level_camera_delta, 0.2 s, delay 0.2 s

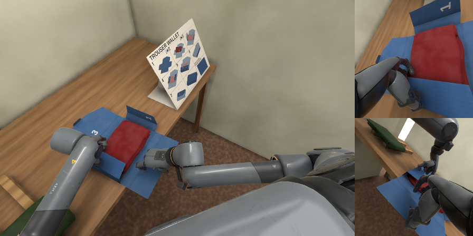R -96 652 229, -17 98 5, -96 -18 20, 29, tips 17 15 108, 27 77 109, 6 44 75, -13 40 66. L -315 658 286, 7 96 -27, 22 -28 -94, 29, tips 18 -16 108, 27 -77 109, 6 -44 75, -13 -41 67. Base. Camera 689, 0 81 59, 100 0 0

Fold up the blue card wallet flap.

R516537493499500500501t500500500i500500500m500500500r500500499 L500507497498499500502t499501500i500497502m500500500r500500500 B500500500
